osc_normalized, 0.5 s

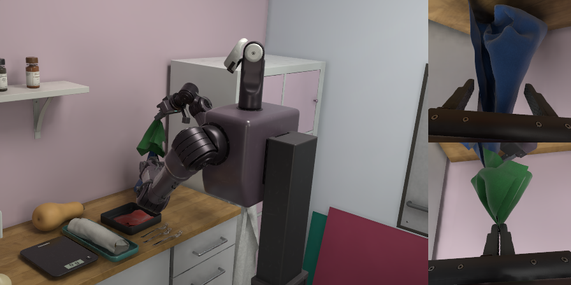R 641 -186 1256, 79 0 -62, 0 100 0, 2. L 684 -204 1022, 69 -65 -31, 69 73 0, 85. Base. Camera -739 1156 1708, 60 -75 -27, -77 -64 6

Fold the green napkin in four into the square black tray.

[0.000, -0.002, 0.000, 0.000, 0.000, 0.000, 0.94, 0.103, -0.086, -0.010, 0.001, -0.012, 0.018, -0.54, 0.000, 0.000, 0.000]
